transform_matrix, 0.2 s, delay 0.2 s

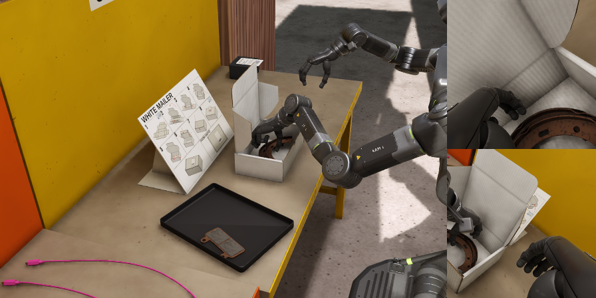R 498 -212 1012, 14 23 -96, 93 31 21, 48, tips 15 15 125, 21 78 126, 4 78 125, -13 79 122, -27 80 109. L 604 8 846, 5 0 -100, -100 3 -5, 59, tips 15 -10 124, 24 -84 125, 6 -84 125, -10 -41 64, -22 -40 57. Base. Camera 93 1512 1810, 35 -78 -52, -92 -39 -5
right matrix: -0.350 0.926 0.142 0.498 0.921 0.312 0.234 -0.212 0.172 0.212 -0.962 1.012; gripper: 0.048; thumb: 0.015 0.015 0.125; index: 0.021 0.078 0.126; middle: 0.004 0.078 0.125; ring: -0.013 0.079 0.122; little: -0.027 0.080 0.109
left matrix: -0.025 -0.998 0.054 0.604 -1.000 0.026 0.005 0.008 -0.006 -0.054 -0.999 0.846; gripper: 0.059; thumb: 0.015 -0.010 0.124; index: 0.024 -0.084 0.125; middle: 0.006 -0.084 0.125; ring: -0.010 -0.041 0.064; little: -0.022 -0.040 0.057
base: 0.000 0.000 0.000

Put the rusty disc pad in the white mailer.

right matrix: -0.350 0.926 0.142 0.498 0.921 0.312 0.233 -0.212 0.171 0.212 -0.962 1.012
left matrix: -0.025 -0.998 0.054 0.604 -1.000 0.025 0.005 0.008 -0.006 -0.054 -0.999 0.851; gripper: 0.060; index: 0.024 -0.085 0.125; middle: 0.006 -0.085 0.125; ring: -0.010 -0.041 0.067; little: -0.021 -0.039 0.059
